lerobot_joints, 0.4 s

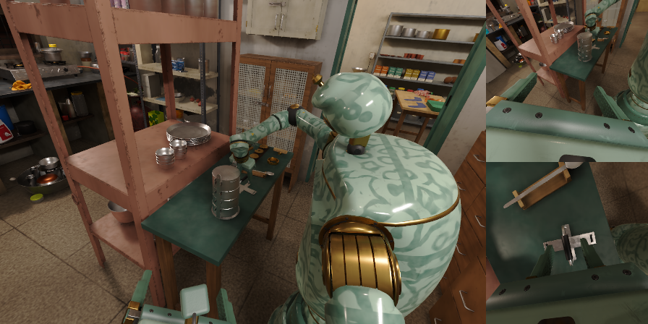R joints 105 59 -113 109 -136 108 125, 447 -371 75, -9 -32 -94, -96 30 -1, 51. L joints -7 54 62 126 -87 106 -90, 337 353 339, 45 -80 -39, -87 -31 -38, 110. Torso joints 265. Base. Camera 212 531 689, 23 -83 -50, -95 -30 6
{"right_j1.pos": 105.4, "right_j2.pos": 59.1, "right_j3.pos": -113.3, "right_j4.pos": 109.3, "right_j5.pos": -136.2, "right_j6.pos": 107.7, "right_j7.pos": 124.6, "right_grip.pos": 46, "left_j1.pos": -6.6, "left_j2.pos": 53.8, "left_j3.pos": 61.7, "left_j4.pos": 126.2, "left_j5.pos": -86.7, "left_j6.pos": 106.4, "left_j7.pos": -90.2, "left_grip.pos": 100, "t1.pos": 265.5, "forward.pos": 0.0, "left.pos": 0.0, "turn_left.pos": 0.0}

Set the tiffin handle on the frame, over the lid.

{"right_j1.pos": 103.4, "right_j2.pos": 59.1, "right_j3.pos": -113.2, "right_j4.pos": 108.5, "right_j5.pos": -136.7, "right_j6.pos": 105.8, "right_j7.pos": 125.4, "right_grip.pos": 46, "left_j1.pos": -6.6, "left_j2.pos": 53.8, "left_j3.pos": 61.7, "left_j4.pos": 126.2, "left_j5.pos": -86.7, "left_j6.pos": 106.4, "left_j7.pos": -90.2, "left_grip.pos": 100, "t1.pos": 265.5, "forward.pos": -0.1, "left.pos": -0.1, "turn_left.pos": 0.0}
